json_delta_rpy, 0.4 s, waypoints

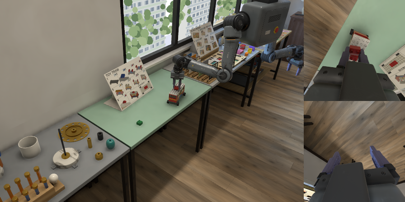R -56 -603 77, 0 0 -100, -97 26 0, 94. L 235 524 155, 0 0 -100, 76 66 0, 31. Base. Camera -995 1612 1080, 69 -48 -54, -57 -82 0

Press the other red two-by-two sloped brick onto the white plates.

{"right": {"position": {"x": 0.0, "y": 0.3, "z": -0.1}}, "left": {"position": {"x": 49.8, "y": -56.2, "z": -7.8}, "rotation": {"roll": 0.0, "pitch": -0.2, "yaw": -10.0}, "grip": 0.22}, "base": {"forward": 0.0, "left": 0.1, "turn_left": 0.0}}
